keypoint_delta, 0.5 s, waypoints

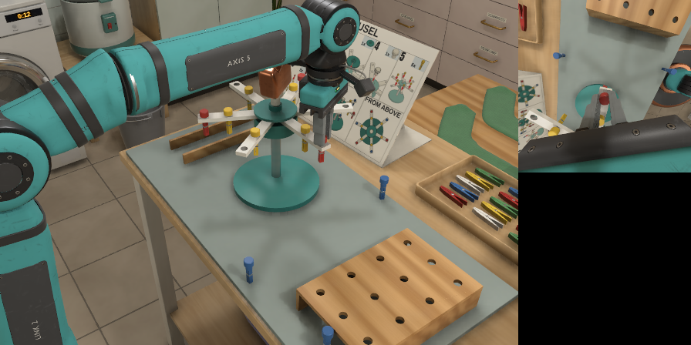R 105 578 870, 0 100 0, -51 0 -86, 17. Camera 807, -2 61 79, 100 3 0

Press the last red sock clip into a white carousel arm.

R500510500492501486509501514
